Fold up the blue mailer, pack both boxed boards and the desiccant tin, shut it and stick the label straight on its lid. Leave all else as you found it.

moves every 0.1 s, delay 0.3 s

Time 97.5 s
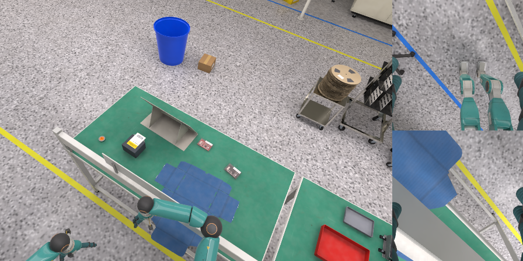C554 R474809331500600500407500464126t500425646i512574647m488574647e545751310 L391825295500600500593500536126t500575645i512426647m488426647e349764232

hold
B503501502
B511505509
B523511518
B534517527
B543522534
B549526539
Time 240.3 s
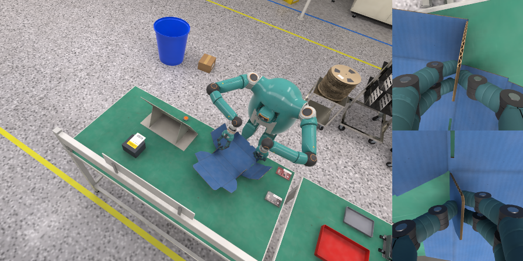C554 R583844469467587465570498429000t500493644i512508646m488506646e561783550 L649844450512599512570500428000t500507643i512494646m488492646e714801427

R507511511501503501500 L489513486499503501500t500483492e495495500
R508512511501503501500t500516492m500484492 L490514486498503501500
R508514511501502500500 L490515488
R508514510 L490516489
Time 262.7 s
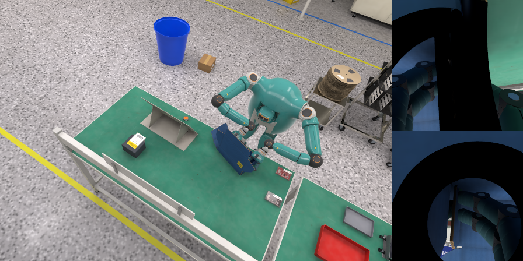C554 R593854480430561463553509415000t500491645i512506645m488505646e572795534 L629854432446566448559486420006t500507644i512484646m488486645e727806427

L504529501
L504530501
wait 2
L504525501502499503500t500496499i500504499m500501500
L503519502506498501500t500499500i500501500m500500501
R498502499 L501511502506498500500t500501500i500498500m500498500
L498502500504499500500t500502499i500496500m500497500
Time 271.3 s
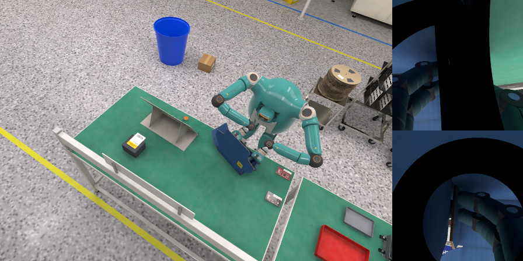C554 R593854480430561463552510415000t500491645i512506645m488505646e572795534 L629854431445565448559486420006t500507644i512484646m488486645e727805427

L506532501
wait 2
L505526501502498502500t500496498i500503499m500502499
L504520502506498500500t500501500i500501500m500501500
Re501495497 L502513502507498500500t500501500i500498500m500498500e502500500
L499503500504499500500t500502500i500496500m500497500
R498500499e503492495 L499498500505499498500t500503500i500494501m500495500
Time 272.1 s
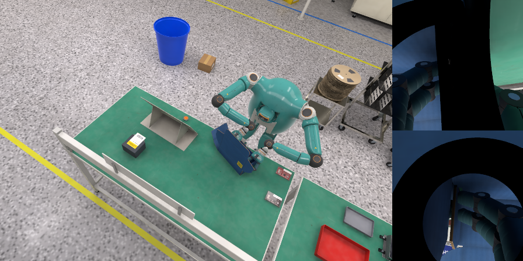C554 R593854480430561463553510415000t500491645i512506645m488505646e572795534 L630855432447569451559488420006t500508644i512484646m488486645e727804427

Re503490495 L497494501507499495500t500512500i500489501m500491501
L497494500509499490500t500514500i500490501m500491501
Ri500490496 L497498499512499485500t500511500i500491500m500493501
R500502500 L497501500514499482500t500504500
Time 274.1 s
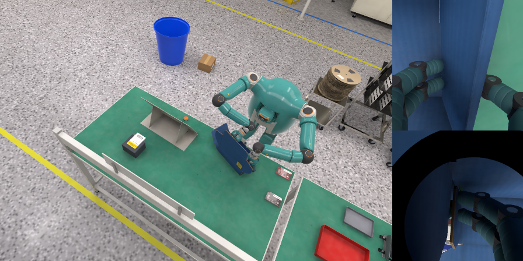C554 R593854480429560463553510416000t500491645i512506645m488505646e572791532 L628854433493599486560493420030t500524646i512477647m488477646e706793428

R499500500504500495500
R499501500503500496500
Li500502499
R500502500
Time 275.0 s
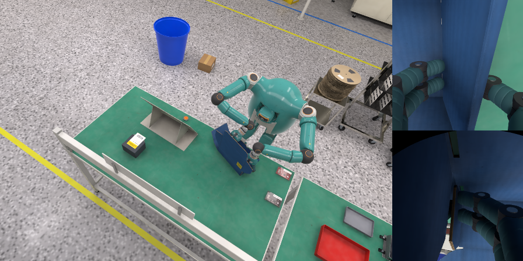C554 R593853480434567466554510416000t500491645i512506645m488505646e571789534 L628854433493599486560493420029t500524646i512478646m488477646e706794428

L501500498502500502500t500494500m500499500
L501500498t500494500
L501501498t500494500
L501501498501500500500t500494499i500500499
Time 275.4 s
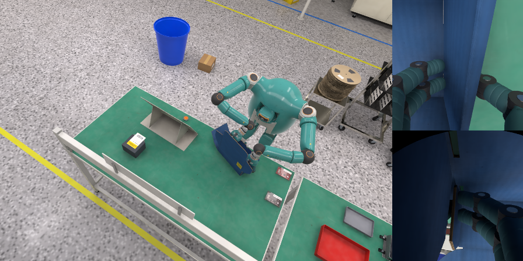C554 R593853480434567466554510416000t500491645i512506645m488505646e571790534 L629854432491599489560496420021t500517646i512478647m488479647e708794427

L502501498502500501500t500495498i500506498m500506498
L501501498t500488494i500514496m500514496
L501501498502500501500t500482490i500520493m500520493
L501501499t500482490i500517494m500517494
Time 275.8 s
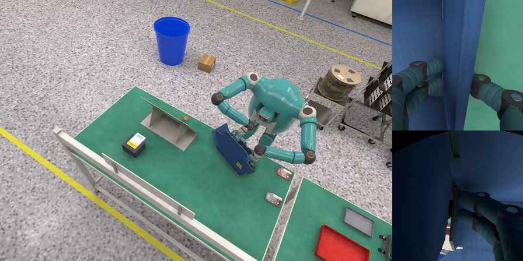C554 R593853480434567466554510416000t500491645i512506645m488505646e571790534 L629854431490599490560498420017t500511645i512477647m488478647e709794427

L501501499t500483491i500514495m500514495
Lm500514495
L501500499
Rm500488495 L501501499m500515494
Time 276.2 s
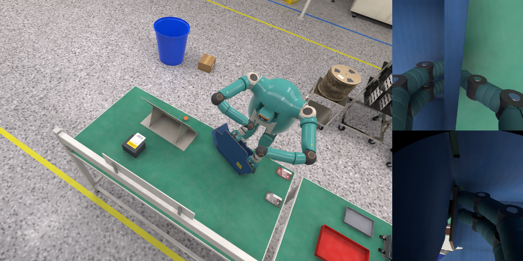C554 R593853480434567466554510416000t500491645i512506645m488505645e571789534 L629855431489599492560500420004t500506643i512485645m488485645e710795427

hold
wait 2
L502501499491501507500t500487494i500512496m500513496
L503502500483501514500t500490495i500510496m500511496
L504502502480501517500t500492496i500509497m500510497
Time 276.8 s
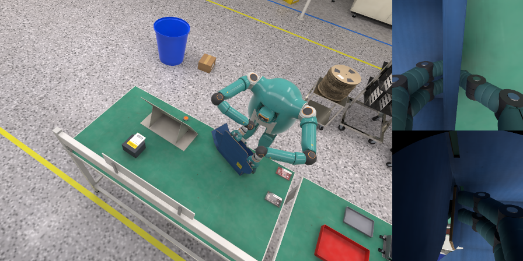C554 R593853480434567466554510416000t500491645i512506645m488505646e571790534 L630855431489599492560500420004t500506643i512485645m488485645e710795427

L503503502479501518500t500492496i500508498m500509497
L503503502479502518500t500493497i500507499m500508497
L503504502480502517500t500493497i500506499m500507497
L502503501484502515500t500494497
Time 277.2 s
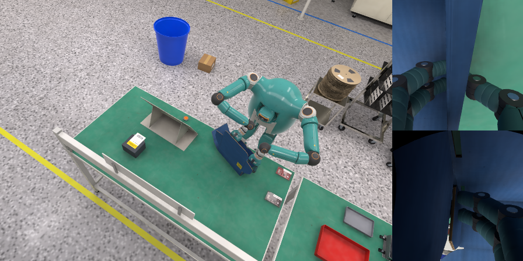C554 R593853480434567466554510416000t500491645i512506645m488506646e571789534 L630855431469590470559494420005t500506644i512485645m488485646e721797426

L502503501488502512500i500507498m500506498
L501504501492502509500m500505498
L502507501495501506500t500492497i500508498m500506498
L502510500496501505500
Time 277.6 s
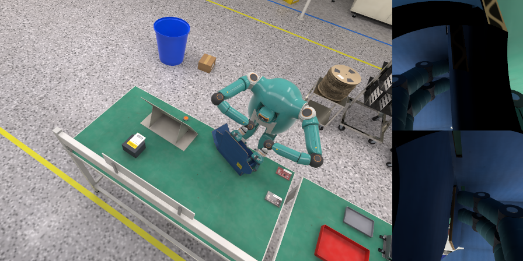C554 R593853480434567466554510416000t500491645i512506645m488506646e571789534 L630855431448570451559488420006t500507644i512484646m488486645e727804427

L502511500t500491496
L502513500
L502514500
hold
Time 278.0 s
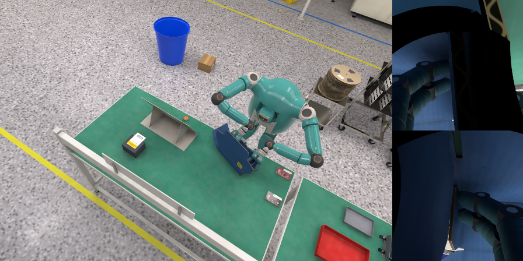C554 R593853480434567466554510416000t500491645i512506645m488506646e571789534 L630854431446566448559487421006t500508645i512485646m488487645e728804427

hold
R500500499500500500500
hold
hold
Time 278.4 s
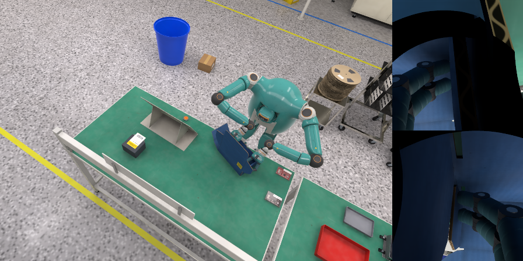C554 R593854480435568466554510416000t500491645i512506646m488506646e571790534 L630855431446567449559487421006t500508645i512485646m488487645e727805427

hold
R500500499500500500500
hold
hold
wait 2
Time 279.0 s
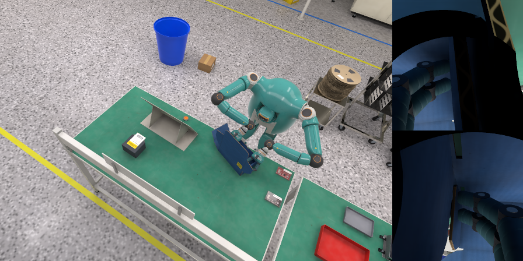C554 R593854480435568466554510417000t500491645i512506646m488505646e571790534 L630855431446567449559487420006t500508645i512485646m488487645e727805427

R499501499t500508496i500494497m500494497
R498501499500501501500t500499500i500499500m500499500
R497501499t500499500i500502500m500502500
Rt500498500i500503500m500503500
Rt500497500i500505500m500504500
Rt500492499i500508500m500510500
Rt500485500i500516501m500517501
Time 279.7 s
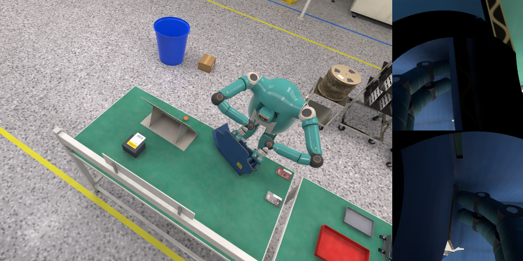C554 R593854480434567466554510416001t500489646i512507646m488507646e571790534 L630855431446567449559487421006t500508645i512485646m488487645e727805427

Rt500485500i500516501m500517501
hold
Rt500493500i500506500m500506500
Ri500503500
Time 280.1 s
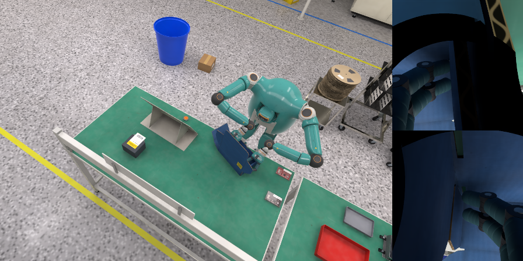C554 R593854480434568466553510416023t500478645i512519646m488519646e571790534 L630855431446567449559487421006t500508645i512485646m488487645e727805427

Rt500497500
R500495500499499499500
R504485502497497496500
R506476504496495493500t500501500
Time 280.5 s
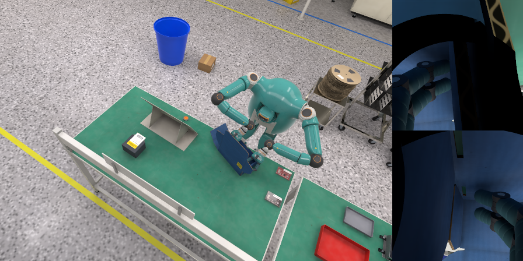C554 R593854480434567466553510416040t500470645i512527647m488527647e571790534 L630855431446567449559487421006t500508645i512485646m488487645e727805427

R506473505497495490500
R503470507501496484500t500502500
R498465510505497477500
R492462514506497472500e477467561
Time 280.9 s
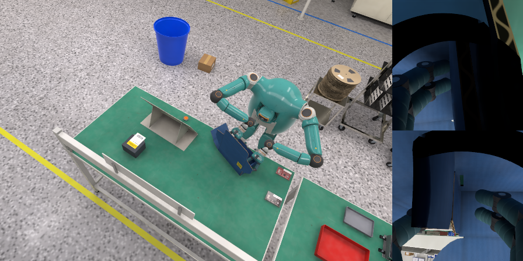C554 R595846482441571460558502419041t500469645i512528647m488528647e566784541 L630855431446567449559487420006t500508645i512485646m488487645e727805427

R486465518506496469500
R477470524504495469500
R468477530502494471500
R461481534500493472500
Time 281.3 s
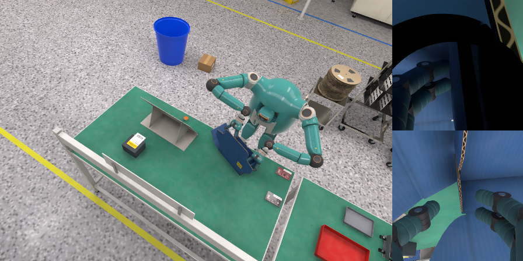C554 R594831487472588462560485422040t500471645i512528647m488528647e557771566 L630855431446567449559487420006t500508645i512485646m488486645e727805427

R460483535499493473500
R469486526499494479500
R487493511499497490500
R498499501
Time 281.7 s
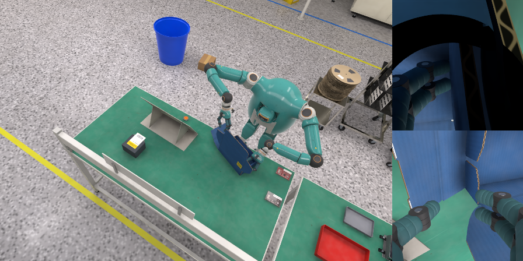C554 R581820502515591462556460427040t500471645i512528647m488528647e558768599 L630855432446567449559487420006t500508645i512485646m488487645e728805427

hold
hold
hold
hold
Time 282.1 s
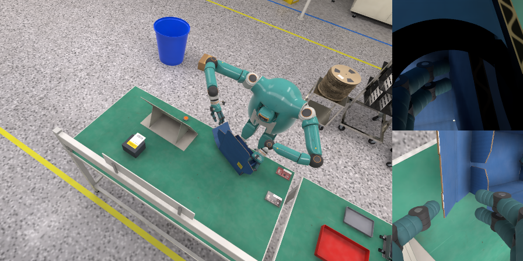C554 R575817507528588461552452430040t500471645i512528647m488528647e559768603 L630855431445565448559487421006t500508645i512485646m488487645e728805427

R500502498
hold
hold
R500501499
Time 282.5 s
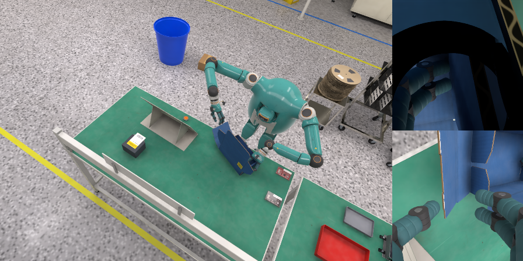C554 R575817507528588461553452430040t500471645i512528647m488528647e559768603 L630855431445565448559487421006t500508645i512485646m488487645e728805427

hold
Lt500489495i500508497m500506498
L502509498t500484491i500512495m500510496
L502507498t500483491i500513495
R497500497500498500500 L503506500498499503500m500511496
R494500495500496500500 L503505502498497503500t500483491
R490501493500495500500 L503505506498496503500i500513495
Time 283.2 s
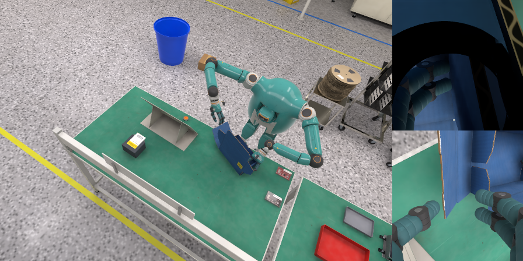C554 R575818506528588461553452430040t500471645i512528647m488528647e559768603 L630855431445565448559487421005t500508644i512485646m488487645e728805427

R486501491500493500500 L503505508498494502500
R484501489500492500500 L503505510499492502500
R483501489501491500500 L503505511499491502500
R483501489501491500500e497502481 L503504512499491501500
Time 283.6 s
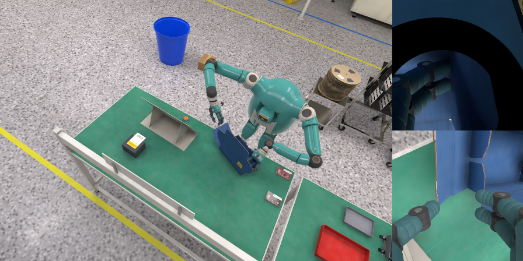C554 R572818504530588463557452433040t500471645i512528647m488528647e558770599 L631855432447564444564487424005t500508644i512486646m488487645e726808428

R484502490500492500500e497504481 L503504511499491500500
R486501491500493500500e498505484 L502504510499492501500
R489502493500495500500 L502504508499494501500
R492500495500497500500 L501505505499496500500
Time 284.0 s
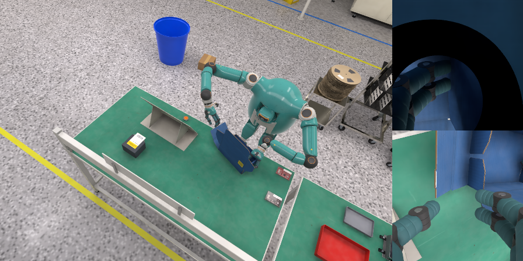C554 R565818500535588467565452441040t500471645i512528647m488528647e556772591 L633855436454563438573487433005t500508645i512486646m488487645e720813430

R496502498 L501507503
L501509502
L501510501
L501511501
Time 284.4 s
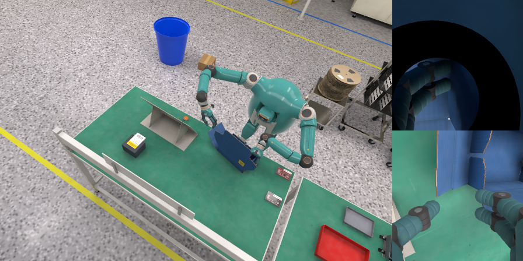C554 R560818497537588470569452446040t500471645i512528647m488528647e556773587 L633855439458563434578487438005t500508645i512486645m488487645e717815431

hold
hold
hold
hold
hold
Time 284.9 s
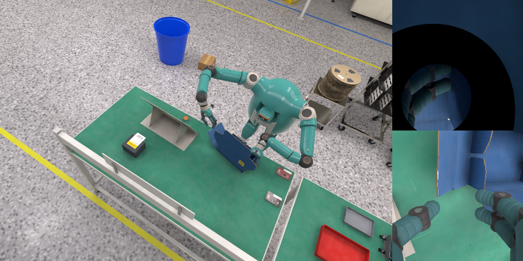C554 R560818497537588470569452446040t500471645i512528647m488528647e556773587 L633855439458563434578487438005t500508645i512487645m488487645e717815431

R499499499
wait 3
R496515514496502495500
R493530529491505490500
R491535535490507489500
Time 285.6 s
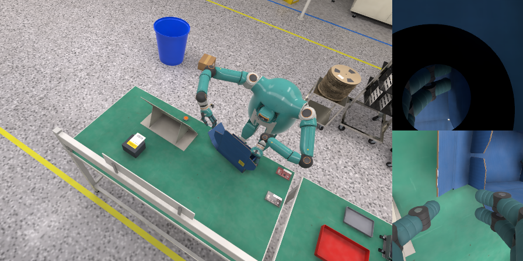C554 R560818497537588470569452446040t500471645i512528647m488528647e556773587 L633855439458563434578487438005t500508645i512487645m488487645e717815431

R492534532490507489500
R494537526490506489500e508506532
R497539519491505490500e505509519
R502539506493503492500
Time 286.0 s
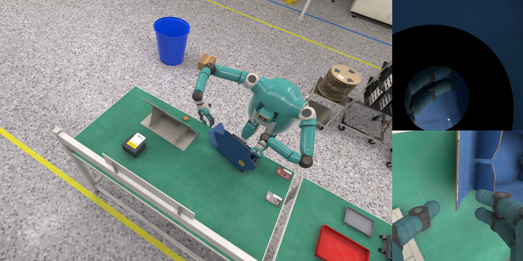C554 R558829509545578457558438448040t500471645i512528647m488528647e558778605 L633855439458563434578487438005t500508645i512487645m488487645e717815431

R507536495494501493500
R512522487495500494500
R514507484495500495500
R510501489
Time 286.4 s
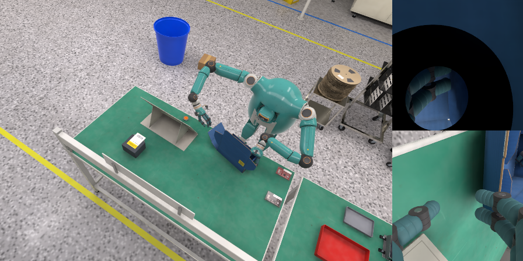C554 R558846515552565445546424453040t500471645i512528647m488528647e559785609 L633855439458563434578487438005t500508645i512487645m488487645e717815431

hold
hold
hold
R505491494499500498500
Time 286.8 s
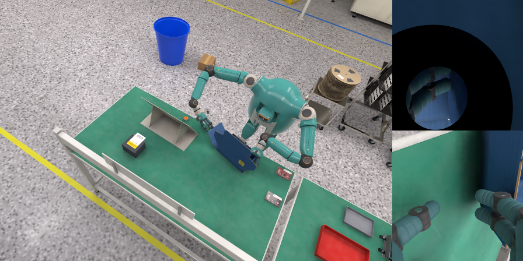C554 R563849510555559441541419458040t500471645i512528647m488528647e559789607 L633855439458563434578487438005t500508645i512487645m488487645e717815431

R510483489498500497500
R512481487497500497500
R513482486496500497500
R515485484496500496500
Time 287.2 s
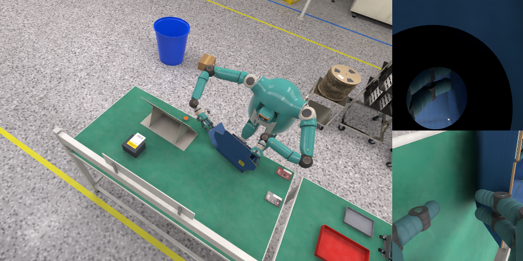C554 R565845507557557440540418459040t500471645i512528647m488528647e559788607 L633855439458563434578487438005t500508645i512487645m488487645e717815431

R516488483495500495500e500513498
R517491482495500494500e500520496
R518495481495500494500e501523496
R518496480494500494500e501524493
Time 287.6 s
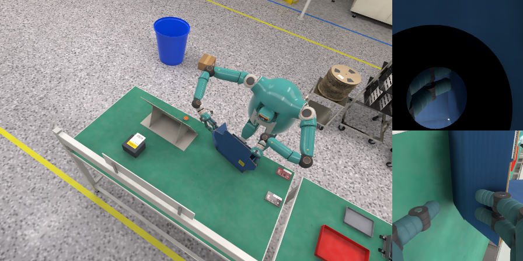C554 R571838501559549437535413465039t500471645i512528647m488528647e558790606 L633855439458563434578487438005t500508645i512487645m488487645e717815431

R519498481494500494500e502525492
R519501481495500495500e503526491
R519503480497500497500e503525489
R518506481m500501500e503520487
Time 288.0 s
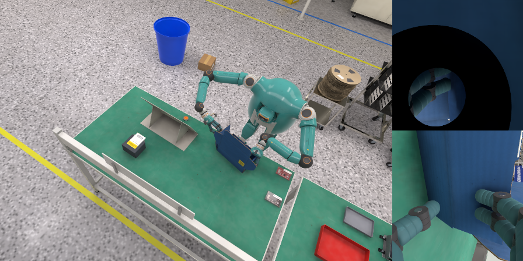C554 R579836492564538433527408473039t500471645i512528647m488528647e559800603 L633855439458563434578487438004t500508645i512487645m488487645e717816431

R517507482502500502500
R513504486509500509500
R510502490517500516500
R507502493519500519500
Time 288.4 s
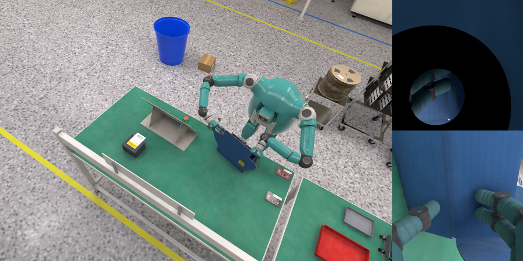C554 R587837484564536432526407475040t500471645i512528647m488528646e559808597 L633855439458562434578487438004t500508645i512487645m488487645e717816431

R506505494519500519500
R505511494518500518500
R504517495516500516500
R502519496511501513500
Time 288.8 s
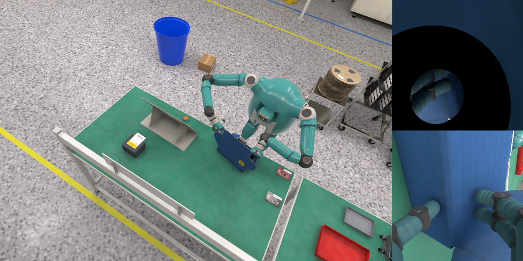C554 R590839481551566445546425453040t500471645i512528646m488528646e555793587 L633855439458562434578487439004t500508645i512487645m488487645e717816431

R500517497507502512500e500492484
R500513498509503516500m500499500e501487478
R500509498512503521500e504484468 L501510501
R500507497515503523500
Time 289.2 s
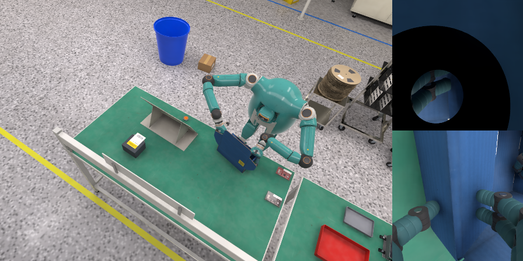C554 R591845480536583457558445441041t500471645i512529646m488529647e555788577 L633855439458562434578487439004t500508645i512487645m488487645e717816431

R501509497517502523500
R501512498518501522500
R501512498517500520500i500498500
R500508499511500513500i500497500m500498500
